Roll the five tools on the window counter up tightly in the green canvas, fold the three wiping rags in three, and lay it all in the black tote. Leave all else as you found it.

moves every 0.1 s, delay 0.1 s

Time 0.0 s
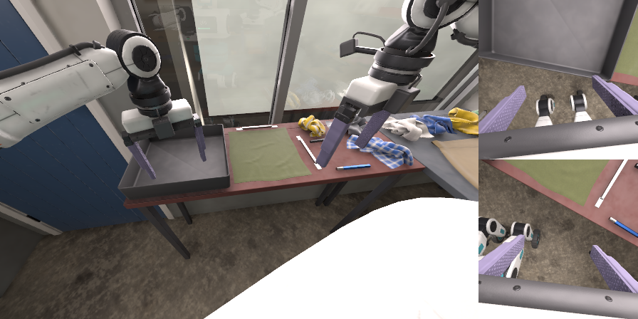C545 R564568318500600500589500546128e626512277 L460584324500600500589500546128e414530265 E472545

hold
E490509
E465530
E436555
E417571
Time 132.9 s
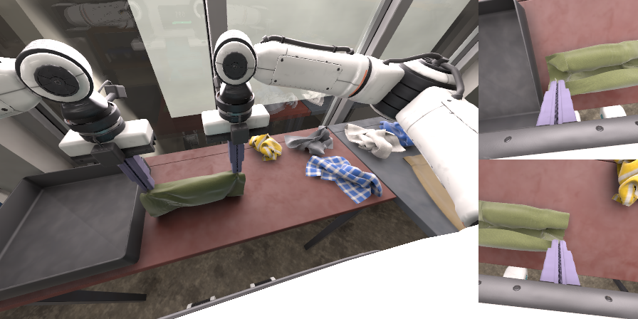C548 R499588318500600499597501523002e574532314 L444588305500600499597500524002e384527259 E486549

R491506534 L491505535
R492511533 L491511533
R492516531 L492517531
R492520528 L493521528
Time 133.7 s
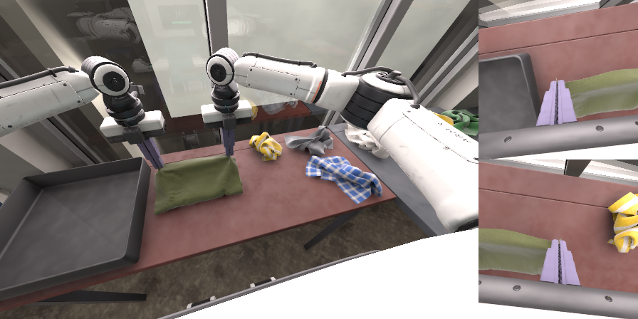C548 R493601343500600499597501523002e563538316 L438601330500600499597500524002e393533269 E486549

R497521513 L497522513
R497520510 L497520511
R498519508e496505499 L498519508
R498517506 L499516505
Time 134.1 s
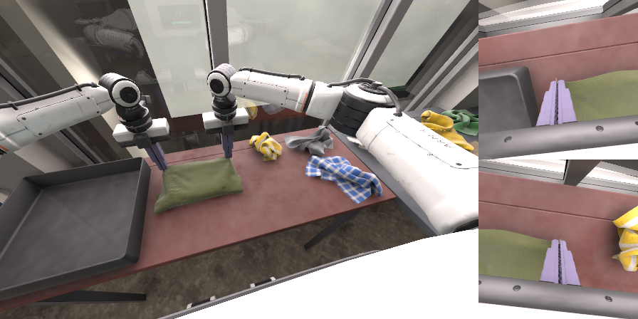C548 R492610349500600499597501523002e559543315 L436610336500600499597500524002e397538272 E486549

R499510504 L499510503
hold
hold
hold
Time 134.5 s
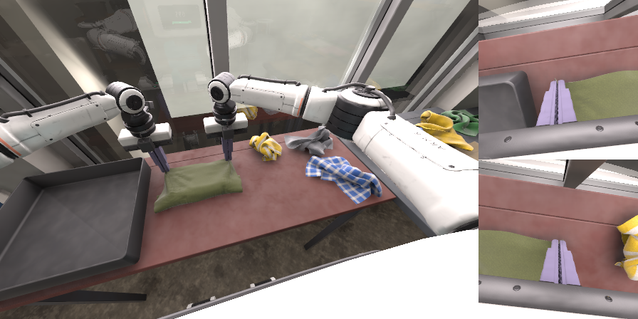C548 R491614350499600500597501523002e558544315 L436614337500600500597500524002e398540272 E486549

hold
hold
hold
hold
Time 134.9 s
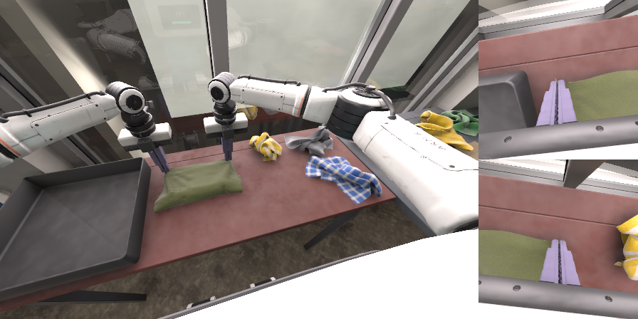C548 R491614350499600500597501523002e558544315 L436614337500600500597500524002e398540272 E486549

hold
hold
hold
hold
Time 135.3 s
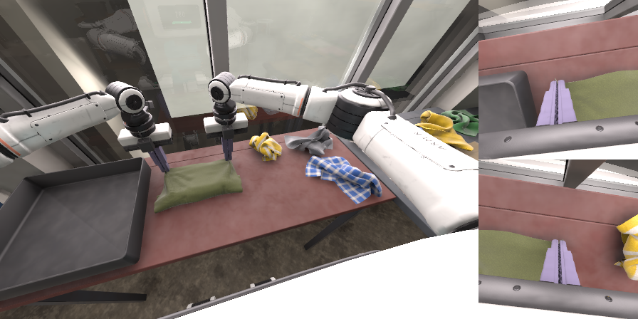C548 R491614350499600500597501523002e558544315 L436614337500600500597500524002e398540272 E486549

hold
hold
hold
hold
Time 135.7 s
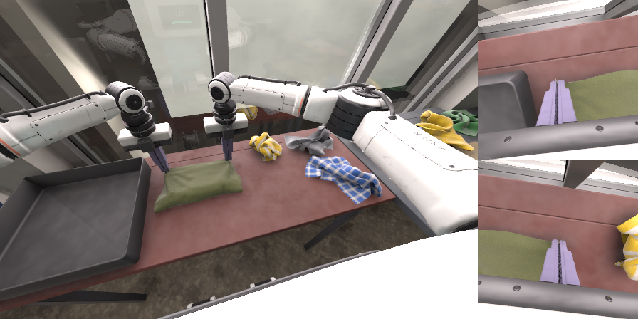C548 R491614350499600500597501523002e558544315 L436614337500600500597500524002e398540272 E486549

hold
hold
hold
hold
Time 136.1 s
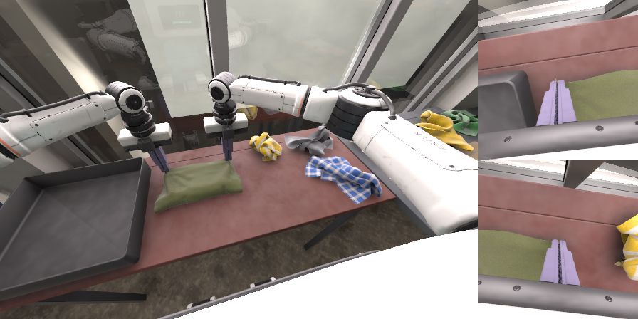C548 R491614350499600500597501523002e558544315 L436614337500600500597500524002e398540272 E486549

R499500502 L499500503
R499499505 L498500506
R498499506 L498499507
R498499506 L499499507
R499500506 L498499507
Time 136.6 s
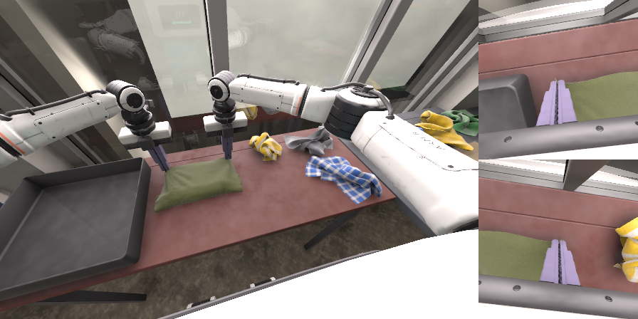C548 R491614352499600499597501523002e557544315 L435614339500600499597500524002e399540273 E486549

R499500506 L498500507
R498499506 L498500507
R499499505 L498500507501500500500
R499500503
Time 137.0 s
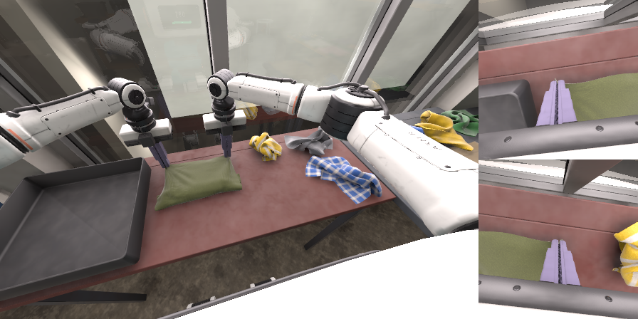C548 R490614354499600499597501523002e554544315 L435614342500600499597500524002e402540275 E486549

hold
hold
hold
hold
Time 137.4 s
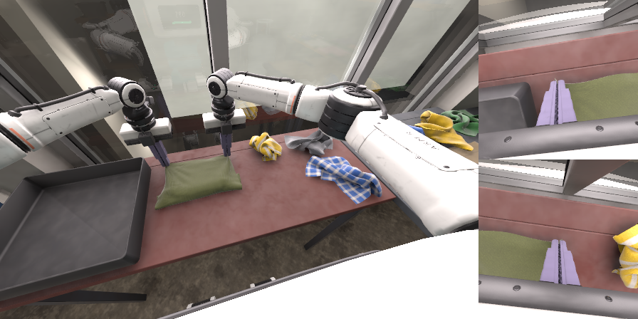C548 R490614355499600500597501523002e554544315 L435614343500600500597500524002e402540275 E486549

R501504499 L500504499
R502508497 L500507497
R502508497 L500508496
R501507497 L500507497
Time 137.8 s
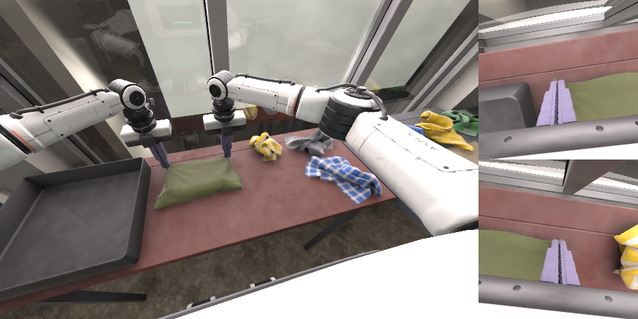C548 R490615354499600500597501523002e555545315 L435615342500600500597500524002e401541275 E486549

R501505498 L500505498
R501503499500500500520 L500503499499500500520
hold
L500500500500500500500
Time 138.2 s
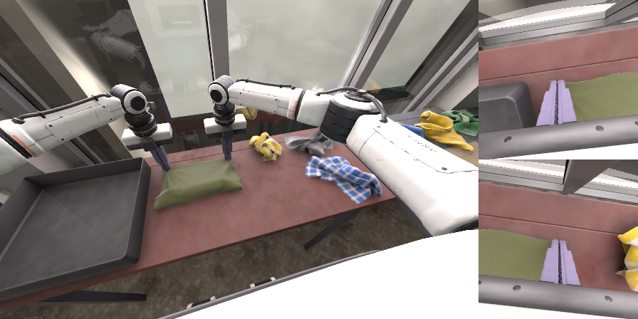C548 R491618353499600500597501523002e555546315 L435618341500600500597500524002e401542274 E486549

L500500500
R500500500
hold
R500499500
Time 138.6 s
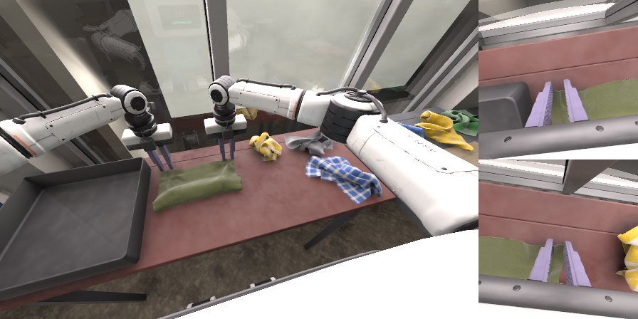C548 R491618353499600500597501523022e555546315 L435618341500600500597500524022e401542274 E486549

R500496500 L500496499
R500492499500500500504 L500492499500500500504
R501486499 L500485499
R501482499 L500482499
